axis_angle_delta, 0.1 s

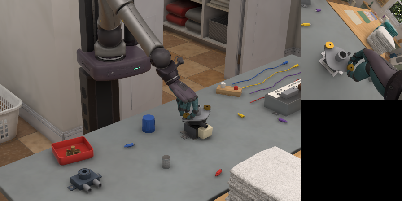R 614 76 102, -1 0 -100, 88 48 -1, 19, tips 13 29 124, 24 62 125, 5 63 125, -10 43 56, -22 42 51. Base. Camera 2046 -820 1014, -79 41 -45, 46 89 0

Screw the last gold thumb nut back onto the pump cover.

position: 0.0 0.0 -0.1; rotation: -0.01 -0.02 -1.00 19.0; gripper: 0.4; thumb: 0.3 1.6 -0.4; index: -0.1 -0.7 -0.2; middle: 0.1 -0.8 -0.3; ring: 0.0 0.0 0.0; little: 0.0 0.0 0.0
base: 0.0 0.0 0.0
